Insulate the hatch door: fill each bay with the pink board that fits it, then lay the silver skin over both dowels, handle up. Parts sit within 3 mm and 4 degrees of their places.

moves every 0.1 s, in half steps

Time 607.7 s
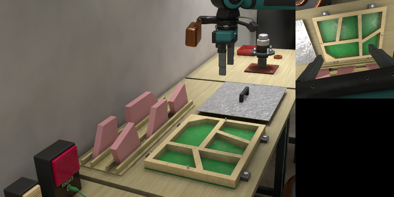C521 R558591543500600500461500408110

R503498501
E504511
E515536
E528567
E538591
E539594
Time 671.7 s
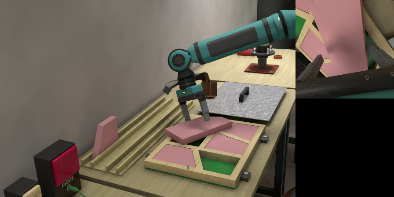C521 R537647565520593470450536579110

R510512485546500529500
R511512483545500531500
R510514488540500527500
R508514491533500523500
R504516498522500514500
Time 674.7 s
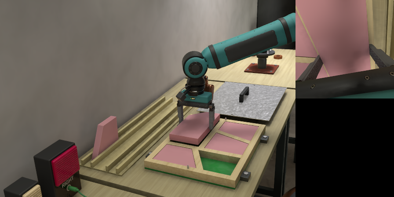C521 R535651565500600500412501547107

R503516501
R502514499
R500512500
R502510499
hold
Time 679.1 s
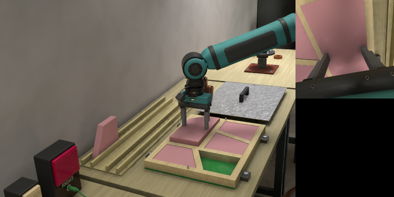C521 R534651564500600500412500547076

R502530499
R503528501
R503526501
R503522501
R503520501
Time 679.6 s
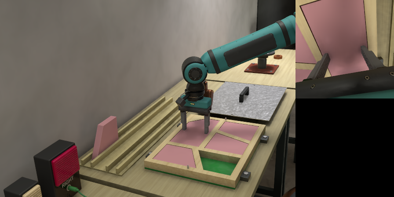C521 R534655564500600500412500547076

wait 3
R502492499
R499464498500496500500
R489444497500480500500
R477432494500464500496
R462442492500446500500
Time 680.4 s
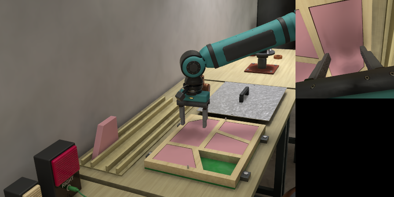C521 R532648563500600500407500537072

R452458491500436500500
R445470490500428500500
R446472489498426501496
R445472488498426502500
R445474489500426502500
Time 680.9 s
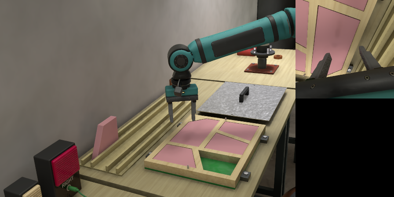C521 R521642561500600499400500491068

R446474490500426502500
R445474490500426500495
R445474490500426500500
R446472489500426500500
R445472490500426500500
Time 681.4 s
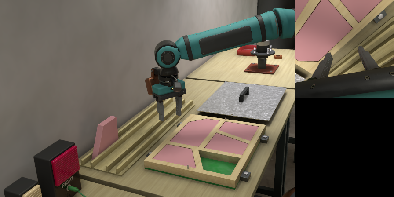C521 R510637559501600500417500444063

R446472489499426502496
R446474489499426502500
R446474491499426501500
R445474490500426500500
R446474490500426500496
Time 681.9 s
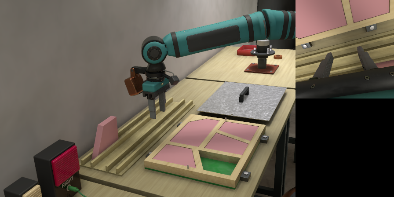C521 R499633557501600500454500411055

R446474490500426500500
R445472490500426500500
R446472491500426500500
R446474490500426500495
R446474491498426502500
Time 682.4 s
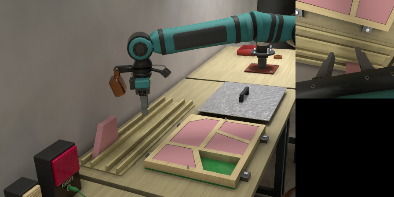C521 R488628555501600500502500400050

R446474490498426502500
R443474490500426502500
R437476487500426500497
R431480487500426500500
R424484485500426500500
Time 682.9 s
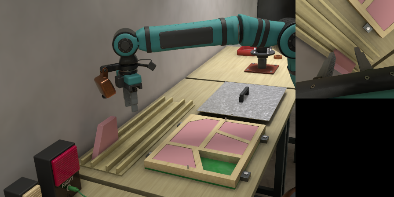C521 R476624552500600500550500413047

R416488484500426500500
R409490482500428500500
R408494483500434500500
R414496486500442500500
R431498488500456500500
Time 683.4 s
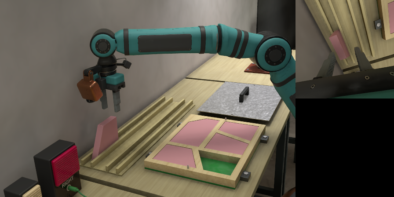C521 R459623549500600501583500444047

R451498491498468501500
R472498494
hold
hold
hold
hold
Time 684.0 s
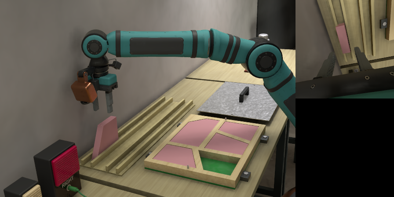C521 R454623548500600500588500453047

R503512501
R504532503500498500500
R504566503
R504588503
R501588502
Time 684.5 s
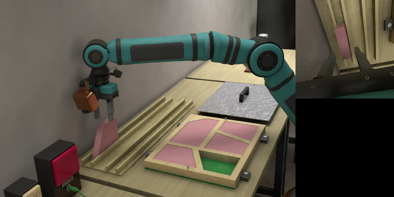C521 R454633548500600500589500454047

R503570501
R503542501
hold
hold
hold
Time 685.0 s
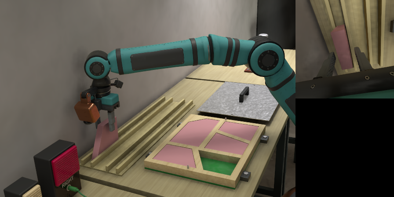C521 R454640548500600500589500454047

hold
R503496501500500500473
hold
hold
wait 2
R503498501501500502495
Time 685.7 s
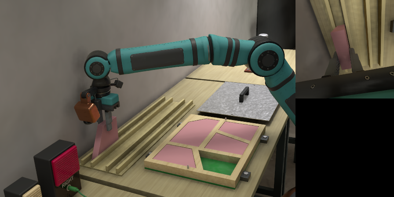C521 R454640548500600500589500454024

hold
hold
R503496501500500500500
hold
hold
R503482501
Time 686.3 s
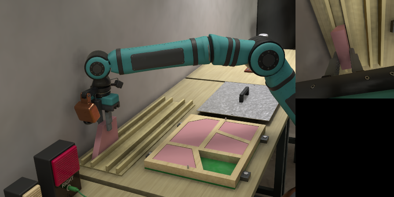C521 R454640548500600500589500454023

R503464501
R504432500501502502500
R513410495502506504500
R544416481510518511500
R581440464519532519500
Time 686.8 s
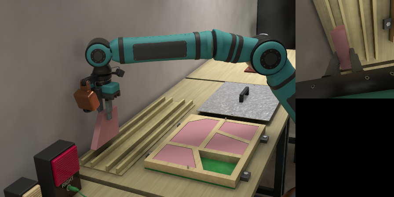C521 R456629547498600503586503450023

R611470449528546526500
R629492442531552530500
R633506442532554531500
R635512443532554533500
R637512441533554532500
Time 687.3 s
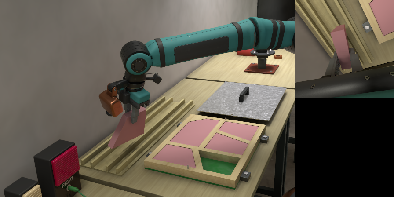C521 R480628536483595527561531427023

R639512439535556529500
R641512440538556527500
R641512443539556521500
R642510442540556518500
R643508443542556515500
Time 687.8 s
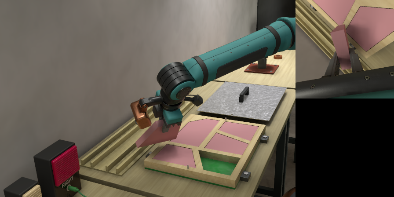C521 R507631524484581556526558423023

R646508441543556510500
R646508440544556506500
R643510442542554503500
R630516447540550499500
R597528460530538498500
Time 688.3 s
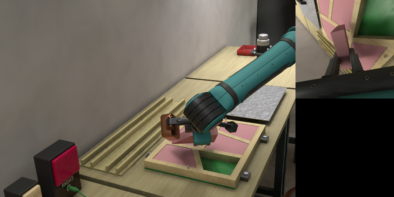C521 R533633513504562578498579438023

R562538476520526498500
R531532488
R514520497
hold
hold
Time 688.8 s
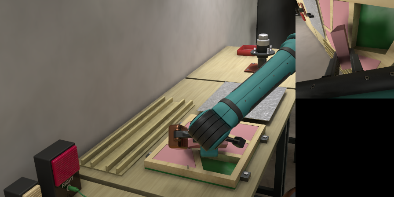C521 R539638511511557582493582444023

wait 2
R502506500
R502512500498500500500
R502514500
R502508500498500500540
R502502500500500500540
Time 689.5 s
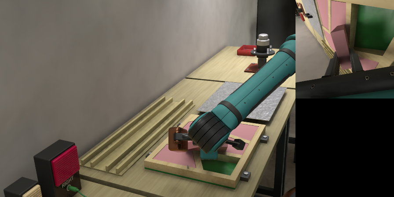C521 R539640511511557581494582443025

R502500500500500500540
R502498502500500500540
R502498502500500500540
R504496502500500500525
hold
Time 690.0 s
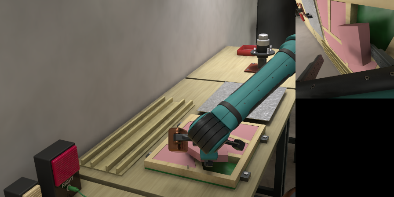C521 R539641511511557581494582443110

hold
R502498500
R499502494
R499506488498502502500
R498508484496502502500
R500508486490502503500
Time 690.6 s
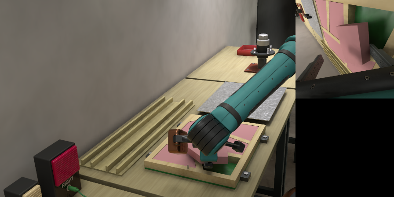C521 R538642509512558581493582443110

R501508492478500505500
R504508498467500506500
R504508503457500508500
R505508507451500508500
R504508512448500507500
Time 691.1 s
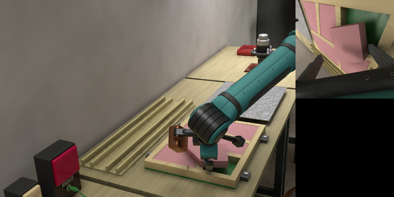C521 R539644508510573567490568427110

R504508514446500507500
R504508516446500507500
R504510516447500509500
R504508516447500509500
R504510516447500509500
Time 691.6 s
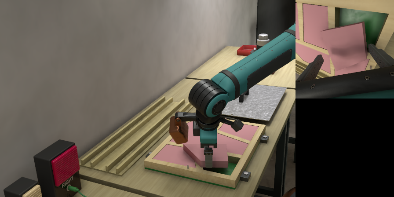C521 R539646511506592538488538408110

R504510518447500509500
R505512520447500509500
R504514516452500506500
R504514512460500505500
R501516504474500503500
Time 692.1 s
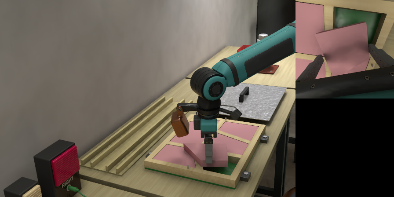C521 R539649514501600506487506401110

R502516502
R502512500
hold
hold
hold
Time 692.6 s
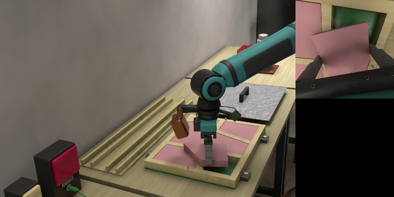C521 R539652514500600500487500401110

R502498502500500500491
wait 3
R502498502500500500492
hold
hold
R505490495500506500500
R511484489500514500500
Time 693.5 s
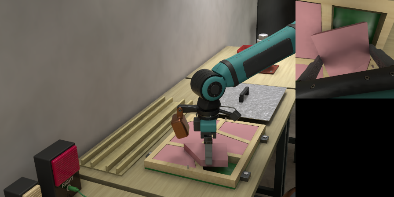C521 R539651514501600500486500401107

R517484477500528500500
R524488470500540500500
R526494464500546500500
R526496465500544500500
R522496472500536500500
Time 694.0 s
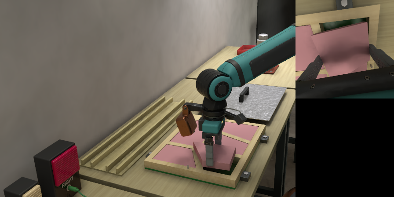C521 R543650508500600500461500408107

R518498480500526500500
R510504489
R506510495
R504514498
R503514501
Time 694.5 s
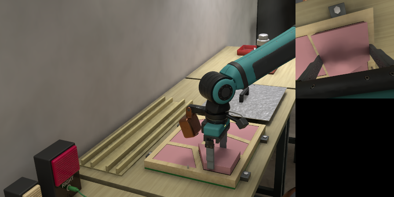C521 R545652506501600500453500412107

R503514501
R501512502
hold
R503506501
hold
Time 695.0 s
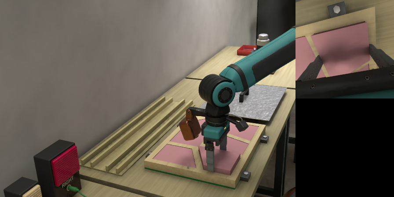C521 R545653506501600500453500412107

R503502501
hold
hold
R503498501
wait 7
R503498501500500500510
hold
R503494501
R501482502
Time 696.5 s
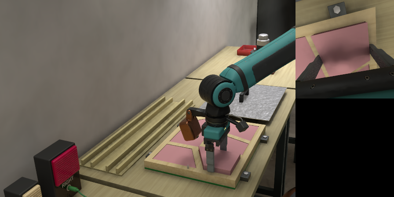C521 R545654506501600500453500412110

R501470502
R501464502
R503468501499500503500
R504478500
hold
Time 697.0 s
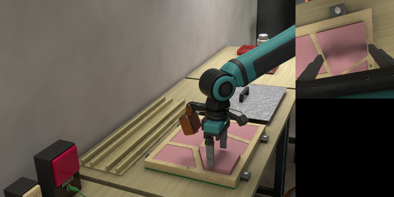C521 R545649506500600500453500412110

hold
R503496501500500500466
hold
hold
hold
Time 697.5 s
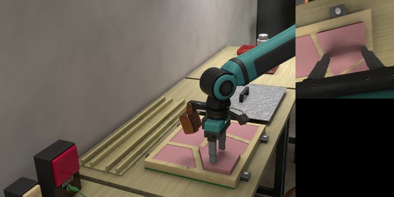C521 R545648506500600500453500412076

hold
R503502501
R503510501
R503518501
R503524501
R503526501
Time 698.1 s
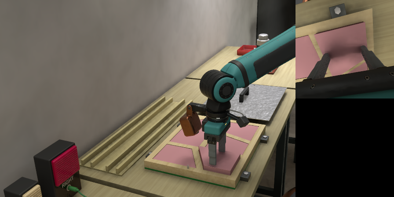C521 R545651506500600500453500412076

R503526501
R503528501
R502526499
R501524502
R501522502
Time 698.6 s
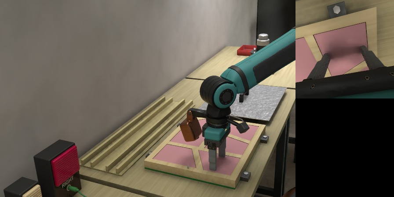C521 R545655506500600500453500412076

hold
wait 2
R504490503
R506462511500504500500
R518440543501514502500
R533428580501526502496
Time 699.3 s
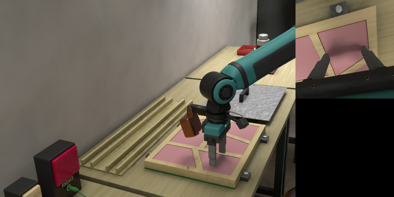C521 R546650509500600500450500413076

R548436620499538503500
R559450644500546500500
R561460659500552500500
R566464664500554500497
R565466667500556500500
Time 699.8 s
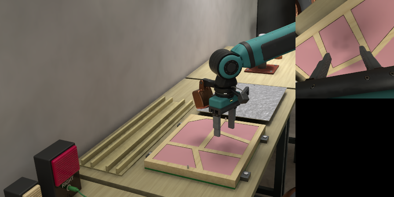C521 R556641536499600499426499433069

R566466667503554500500
R566466667503554500500
R566466668503554500495
R566466668503554499500
R566466667503554499500
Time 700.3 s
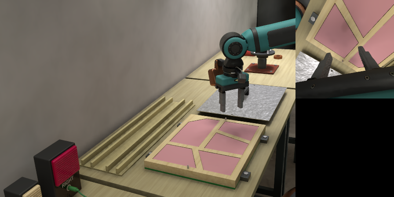C521 R569635568499600499407499464064

R565468667503554499500
R567468667503556499497
R567472667502556499500
R568474668502556498500
R568480669502554498500
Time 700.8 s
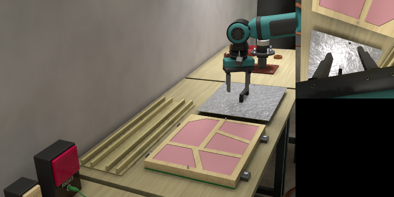C521 R581630600499600499400499500061

R566484671502554498500
R566488672502556498500
R564492668502554500500
R560496654502550500500
R554500635504544499500
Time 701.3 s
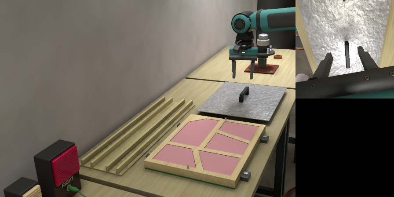C521 R593628632499600499406499535061

R541500604504534499500
R529500572504524499500
R517500543
hold
hold
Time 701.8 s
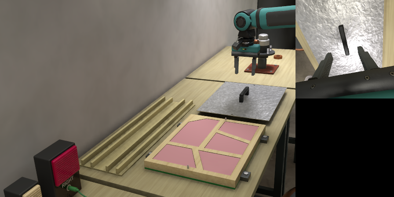C521 R598628644500600501412499547061

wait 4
R499498498
hold
hold
R501512497500500500493
R501532497497500499479
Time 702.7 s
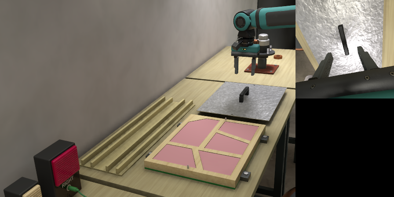C521 R597629644500600501412499547054

R502566495
R500594496
R503608496
R501608497
R502588499
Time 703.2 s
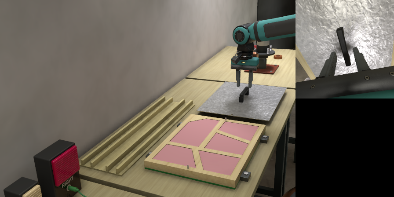C521 R597645643500600499412501547040

R501564497500500500497
R502536499
hold
R502504499
hold
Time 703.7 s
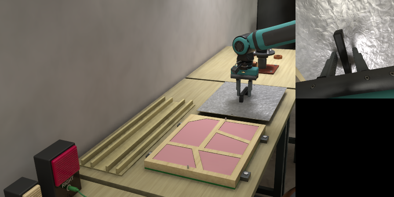C521 R597654643500600499412501547037

R501498497500500500471
hold
hold
hold
hold
R502496499
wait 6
R502480499
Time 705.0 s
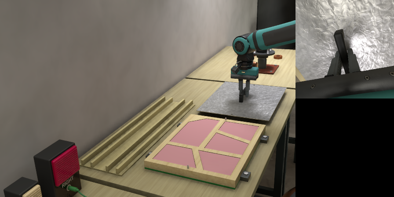C521 R597654643500600499412501547016

R501460497
R500428496
R494406485
R477410453
R459434418
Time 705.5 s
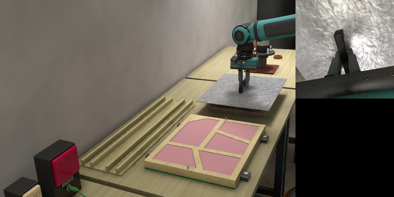C521 R596641640501600499412501547016

R443464388
R436484371
R433494366
R432498364
R430500365
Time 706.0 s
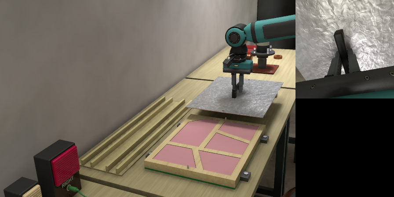C521 R583638616501600500412501547016

R430500365
R430500365
R432500364
R432500364
R432500364
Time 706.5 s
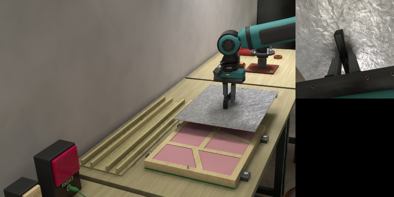C521 R570639591501600500412501547016

R430500365
R430500365
R432500364
R431500362
R432500364
